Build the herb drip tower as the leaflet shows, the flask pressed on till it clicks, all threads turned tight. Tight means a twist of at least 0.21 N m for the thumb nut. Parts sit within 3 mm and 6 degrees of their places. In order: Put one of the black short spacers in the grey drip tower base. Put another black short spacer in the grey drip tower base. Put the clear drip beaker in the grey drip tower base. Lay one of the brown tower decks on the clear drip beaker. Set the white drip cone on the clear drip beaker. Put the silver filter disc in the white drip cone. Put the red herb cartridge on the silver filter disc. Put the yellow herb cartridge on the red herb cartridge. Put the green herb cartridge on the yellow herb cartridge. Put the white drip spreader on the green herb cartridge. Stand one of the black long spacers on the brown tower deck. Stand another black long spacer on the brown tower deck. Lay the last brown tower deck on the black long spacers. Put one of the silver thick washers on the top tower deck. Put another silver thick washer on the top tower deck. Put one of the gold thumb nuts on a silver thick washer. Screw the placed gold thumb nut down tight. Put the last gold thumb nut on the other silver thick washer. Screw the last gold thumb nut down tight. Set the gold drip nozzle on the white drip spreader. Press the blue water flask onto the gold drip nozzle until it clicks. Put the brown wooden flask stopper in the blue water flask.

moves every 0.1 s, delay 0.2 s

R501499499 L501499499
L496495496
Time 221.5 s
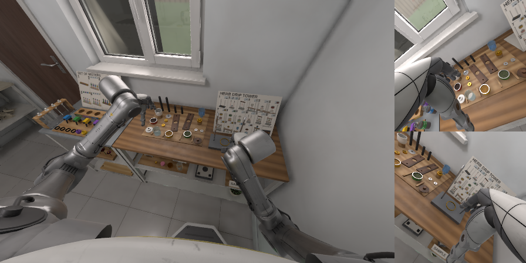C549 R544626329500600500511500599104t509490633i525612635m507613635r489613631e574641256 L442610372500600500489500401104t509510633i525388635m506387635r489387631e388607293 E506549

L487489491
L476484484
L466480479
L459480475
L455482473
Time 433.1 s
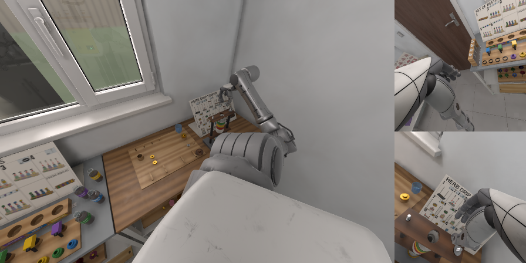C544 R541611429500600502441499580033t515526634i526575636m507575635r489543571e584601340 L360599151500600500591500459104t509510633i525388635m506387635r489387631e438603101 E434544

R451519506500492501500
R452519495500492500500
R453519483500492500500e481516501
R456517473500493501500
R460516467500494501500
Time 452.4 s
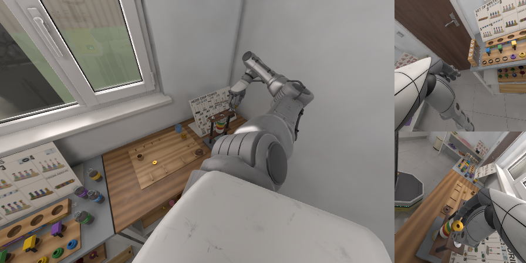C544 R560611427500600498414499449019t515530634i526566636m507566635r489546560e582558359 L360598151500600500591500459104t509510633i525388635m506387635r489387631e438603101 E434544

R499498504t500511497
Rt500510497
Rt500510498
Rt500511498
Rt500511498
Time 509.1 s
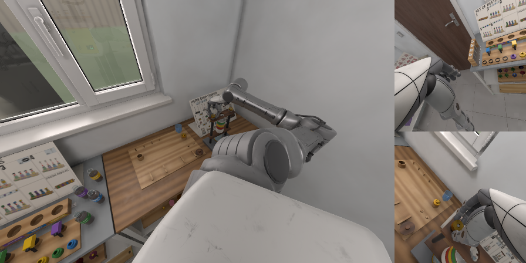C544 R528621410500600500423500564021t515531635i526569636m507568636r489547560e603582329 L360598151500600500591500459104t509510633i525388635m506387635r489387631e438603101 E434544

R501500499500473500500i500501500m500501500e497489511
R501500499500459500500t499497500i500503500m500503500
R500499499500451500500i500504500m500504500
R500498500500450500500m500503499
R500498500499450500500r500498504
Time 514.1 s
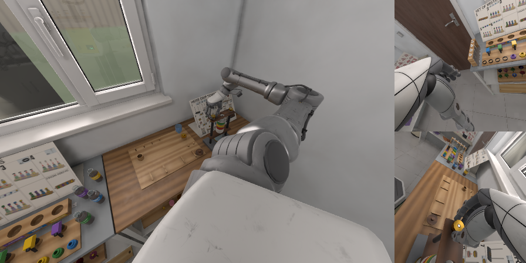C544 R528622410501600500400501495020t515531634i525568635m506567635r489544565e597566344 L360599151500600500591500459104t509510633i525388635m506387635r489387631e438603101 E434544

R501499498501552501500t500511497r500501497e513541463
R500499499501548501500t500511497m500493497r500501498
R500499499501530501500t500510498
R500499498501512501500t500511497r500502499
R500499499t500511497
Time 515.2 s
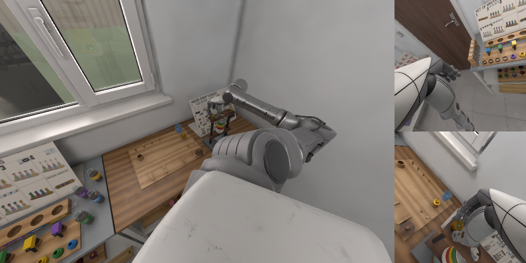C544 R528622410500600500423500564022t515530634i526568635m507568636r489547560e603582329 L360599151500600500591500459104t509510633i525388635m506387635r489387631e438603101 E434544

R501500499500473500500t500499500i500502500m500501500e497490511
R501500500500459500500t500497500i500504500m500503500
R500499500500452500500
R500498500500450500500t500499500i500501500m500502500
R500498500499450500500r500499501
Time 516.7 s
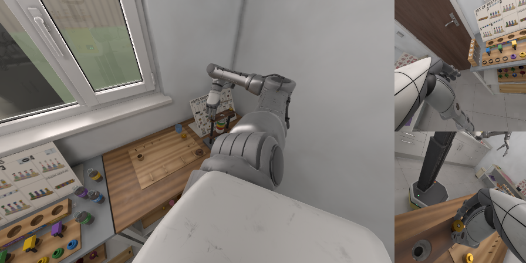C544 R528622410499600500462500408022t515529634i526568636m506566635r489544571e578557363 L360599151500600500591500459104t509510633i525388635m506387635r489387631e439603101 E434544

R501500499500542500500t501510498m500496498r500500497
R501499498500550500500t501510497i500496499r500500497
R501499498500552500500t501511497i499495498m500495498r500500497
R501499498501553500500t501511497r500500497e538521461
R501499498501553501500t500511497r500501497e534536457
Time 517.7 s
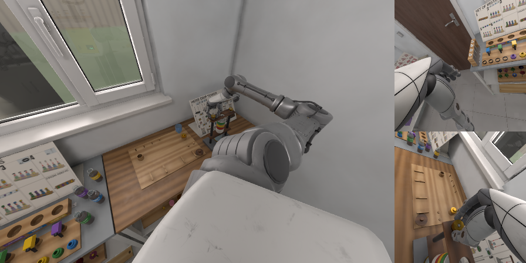C544 R528622410501600499405501531019t516532634i525569635m507567635r489545562e603577333 L360599151500600500591500459104t509510633i525388635m506387635r489387631e438603101 E434544

R500498498501514501500t500499500i499500500m500499500
R500499499501501501500t500499500m500500499
R500499499501491500500t500499500i500501500m500500499
R501499499500474500500t500499500m500501500
R501499499500459500500t500497500i500503500m500503500e491487521
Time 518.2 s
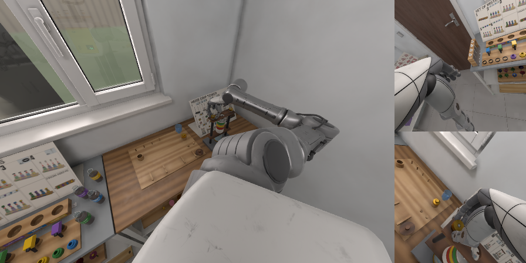C544 R528622410500600500420500560023t515530634i525570635m507569635r489545562e604579329 L360599151500600500591500459104t509510633i525388635m506387635r489387631e438603101 E434544

R500499499500452500500m500503500
R500499499500450500500
R500498500499450500500m500501500r500499501
R500498500499450500500m500502500r500499505
R500498500499450500500i501500500r500499506
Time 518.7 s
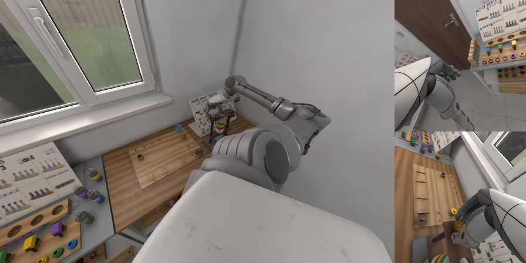C544 R528622410500600501400500493029t515527634i525573635m507572635r489545563e596574343 L360599151500600500591500459104t509510633i525388635m506387635r489387631e438603101 E434544

R501499500499450499500t500503500i501499500m500499500r500499507
R501498500500450499500t501505500i500496500m500496500e466474535
R501498499500454499500t501505500i500496500e471458530
R501498499500468499500t500499500i500496500m500496500e478461522
R501498499500483499500i500496500m500496500e487477511
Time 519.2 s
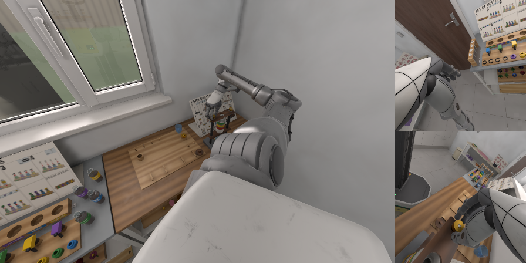C544 R528622410499600500449500414024t515530634i525570635m506570635r489543571e580563360 L360599151500600500591500459104t509510633i525388635m506387635r489387631e438603101 E434544

R502498499500495499500i500501500m500496501e495488504
R502499499500506499500i500501500m500496500e503490498
R501500499500525499500t500503499i500498499m500500499
R501500499500542500500t501508498i499495499m500498498r500501499
R502500499500551500500t501512498i499493499m500496498r500500497
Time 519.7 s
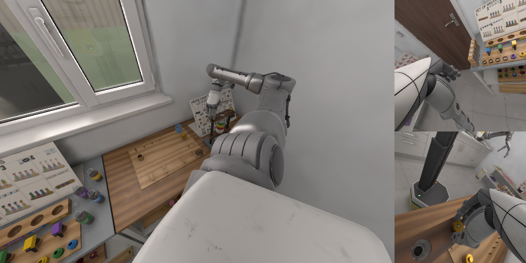C544 R528622410500600500456500410024t515528634i526570635m506567636r489543571e579556361 L360599151500600500591500459104t509510633i525388635m506387635r489387631e439603101 E434544

R503499498500552500500t501512498r500500497e540516464
R502499498501552501500t501511498m500496499r500500497e539527459
R502499498501553501500t501511497i499494498r500500497e535537456
R502499498501553501500t500511497r500500497e528542456
R501499498500553501500t500510497m500495498r500500497e520542459
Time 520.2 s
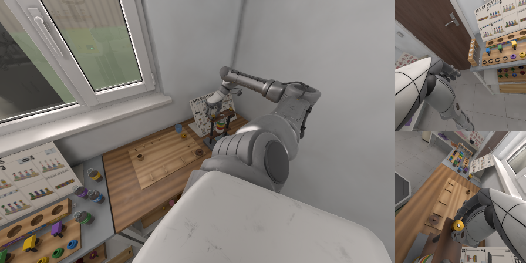C544 R528622410501600500403501477019t515531634i526567636m507566635r489544567e597566344 L360599151500600500591500459104t509510633i525388635m506387635r489387631e439603101 E434544

R501499498501552501500t500510498i499493498r500501497e513541463
R501499498501548501500t500507499i499495499m500496499
R500498497501532501500t500502500i500499500m500499500r500500501
R500499498501515501500t500500499i500501500m500501500r500499502
R500499498501501500500t500500499
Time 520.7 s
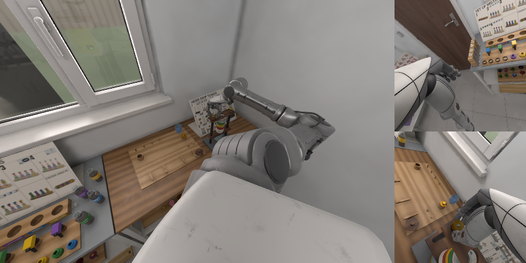C544 R528622410500600499421501562020t515531634i526568636m507567636r489544563e603581329 L360599151500600500591500459104t509510633i525388635m506387635r489387631e438603101 E434544

R500499498501490500500t500499500i500501500m500501500
R501499499500474500500t500499500i500501500m500501500e497490511
R501499499500460500500t499497500i500503500m500503500
R500499499500452500500i500503500m500503500
R500499500500450500500t500499500m500503499
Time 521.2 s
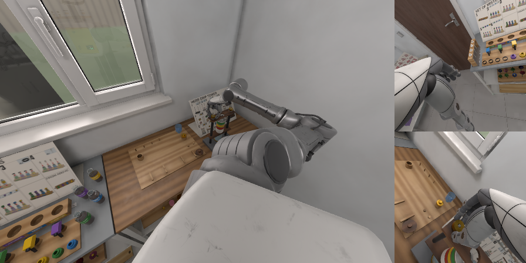C544 R528622410501600500407501536026t515529634i526571636m507570636r489543565e602579333 L360599151500600500591500459104t509510633i525388635m506387635r489387631e438603101 E434544

R500498500499450500500i500502500r500500501
R500498500499450500500r500500504
R500498500499450500500r500500505
R501499500500450499500t500502500i500496499m500499500r500500505
R501498499500450499500t501504501i500493500m500496501e468470534
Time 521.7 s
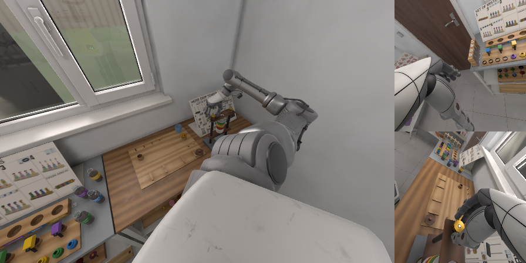C544 R528622410499600501413500450030t515528634i526574636m507573635r489543569e589573350 L360599151500600500591500459104t509510633i525388635m506387635r489387631e438603101 E434544

R501498499500454499500t501504500e470451533
R502498499499468499500t500499500i500495500m500496500e478457522
R502498499500484499500i500498500m500494500e486476513
R502498499500496499500t500499500
R502499499500501499500t500502500i499497499m500499500
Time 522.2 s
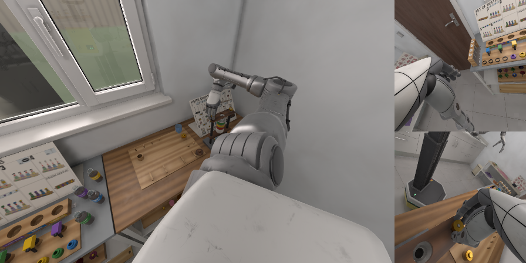C544 R528622410499600500460499408023t515529634i526568636m507568635r489543572e578558362 L360599151500600500591500459104t509510633i525388635m506387635r489387631e439603101 E434544

Rt501507498i499495498m500498498r500500499
Rt501511497i499493498m500496497r500500497
Rt501512497i499492498m500495497
Rt500507499i499494499m500496499r500500497
R501499499501505500500t500506499m500496499r500500497
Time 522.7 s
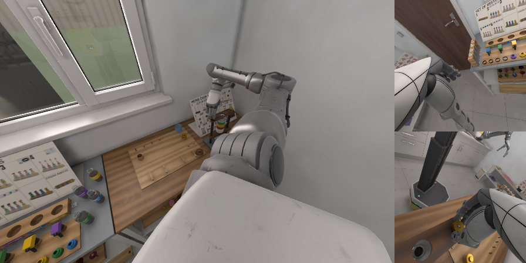C544 R528622410500600500460500408020t515531634i526567636m507567635r489543569e577557363 L360598151500600500591500459104t509510633i525388635m506387635r489387631e438603101 E434544

R501499499501523500500t500507498r500500497
R501499499500541500500t500508498i499494498m500496498r500500497e529504478
R501499499500550500500t500509498i499493498r500501497
R502499499500552501500t500510498m500495498r500501497
R502499499501552501500t500511498i498493498r500501497e538522461
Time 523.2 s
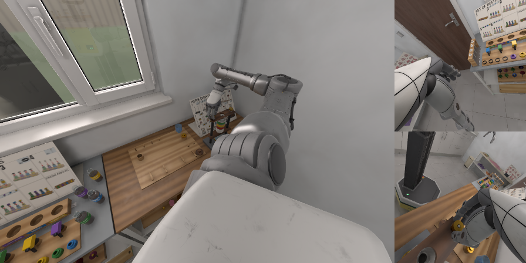C544 R528623410501600500423501437020t515531634i526566636m507567635r489544564e587559355 L360599151500600500591500459104t509510633i525388635m506387635r489387631e439603101 E434544

R501499499501552501500t500510497r500501498e534537457
R501500499501552501500t500510498e527544457
R501500499501552501500t500510498r500502499e520542459
R501499499501552501500t500510498e516530465
R501499499501548501500t500507498i499494498m500496498
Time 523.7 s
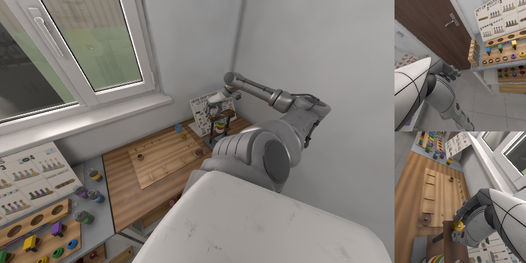C544 R528622410501600499401501514019t515531634i526567636m507567635r489545561e602574336 L360599151500600500591500459104t509510633i525388635m506387635r489387631e438603101 E434544

R501499499501532501500t500502499i500498499m500499499r500499500
R501499498501514500500t500499500i499500500m500501500r500499501
R501499499501500500500i499500500
R501499499501490500500t500499500i499500500
R501500499500473500500t500499500i500501500m500501500e497488511
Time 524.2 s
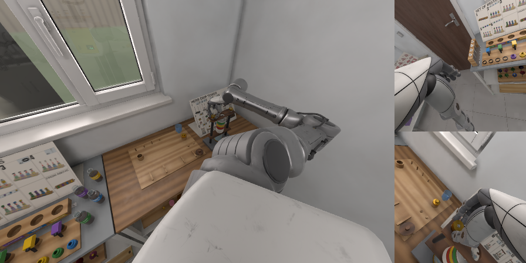C544 R528622410500600500424500564022t515530634i526568636m507569636r489546561e605579329 L360598151500600500591500459104t509510633i525388635m506387635r489387631e438603101 E434544

R501500499500459500500t499496500i500503500m500503500
R500500499499452500500i500504499m500504499
R500499500499450500500t500498500i500503499m500503499
R500498500499450500500t500501500i500503500m500502500r500498504
R500498500499450500500t500501500r500498507
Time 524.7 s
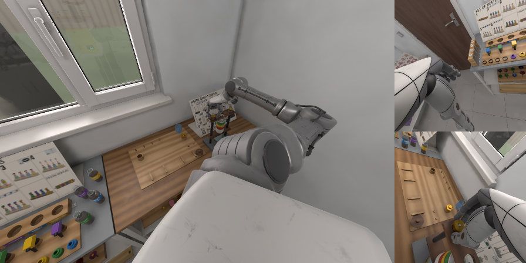C544 R528622410501600500401500511030t515527634i526572636m507573635r489546561e599573340 L360599151500600500591500459104t509510633i525388635m506387635r489387631e438603101 E434544

R500498499499450500500r500498507
R500498499500450500500t500503500i500496499m500498500r500500506
R500498499500450499500t501505500i500493499m500495500e466477534
R501498499500454498500t501505500m500495500e469465531
R501497499499468498500t500499500i500496500m500495500
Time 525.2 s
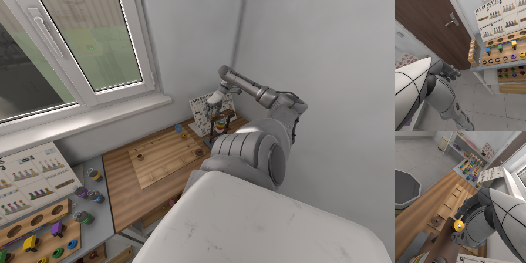C544 R528622410499600501436500424025t515529634i526570635m507572635r489544571e583568357 L360599151500600500591500459104t509510633i525388635m506387635r489387631e438603101 E434544

R501498499499483499500t500499500i500501500m500495500
R501499499500495499500t500504499i499500500m500499499
R502499499500506499500t501510498i499497499m500499499r500500498
R502499499500525500500t501511497m500498498r500500497e516501489
R501499498500541500500t501508498r500500497
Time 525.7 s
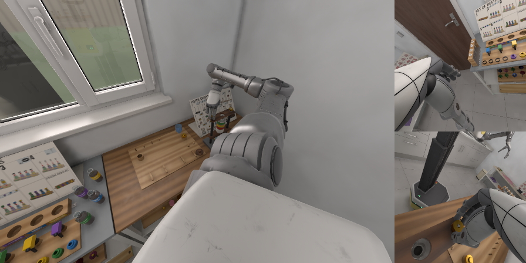C544 R528622410500600500459500409022t515531634i525569635m507569635r489544571e578562362 L360599151500600500591500459104t509510633i525388635m506387635r489387631e439603101 E434544

R501499498500550500500t501508498m500496498r500500497
R501499498501552500500t501509498i499496499r500500497e538506466
R501499498501553500500t501510498m500495499r500500497
R501499498501553501500t501512498i499495499r500500497e535517459
R501499498501552501500t501511497r500501497e527537458
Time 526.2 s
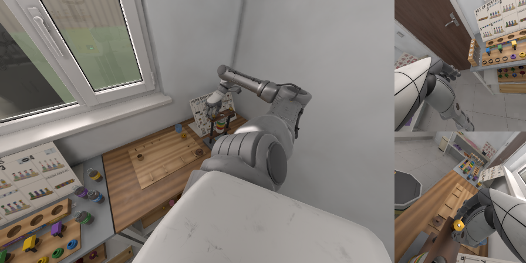C544 R528622410502600500405501468020t515532634i525568635m507568635r489544566e594564348 L360599151500600500591500459104t509510633i525388635m506387635r489387631e438603101 E434544

R501499498501552501500t501511497m499495498r500501497e522537459
R500499498501552501500t501511497r500501497e514538463
R500499498501548501500t500508498i499496499m500496498r500500499e506536471
R500499499501532501500t500502500i500499500m501499500r500500501
R500499499501515501500t500499500i500500499m501500500
